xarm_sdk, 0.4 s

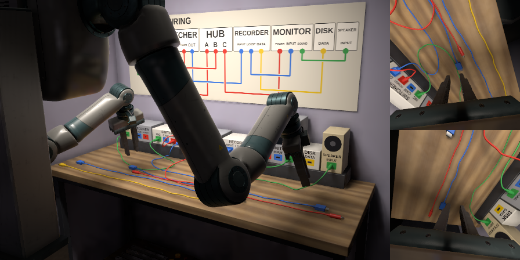R 498 -538 86, 31 -23 -92, 94 19 27, 29. L 556 155 80, 34 15 -93, -85 47 -23, 29. Base. Camera -599 -724 515, 86 44 -24, 45 -89 -3
right.set_servo_cartesian([498.2, -538.1, 85.6, 163.7, 16.1, 96.6])
right.set_gripper_position(194)
left.set_servo_cartesian([555.9, 155.3, 79.7, -165.9, 16.7, -114.5])
left.set_gripper_position(194)
base.move(0.0, 0.0, 0.0)

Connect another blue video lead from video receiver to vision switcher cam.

right.set_servo_cartesian([474.7, -589.7, 52.8, 169.5, 15.7, 84.1])
left.set_servo_cartesian([547.0, 151.8, 50.0, -169.9, 15.8, -102.4])
base.move(0.1, 0.0, 0.0)
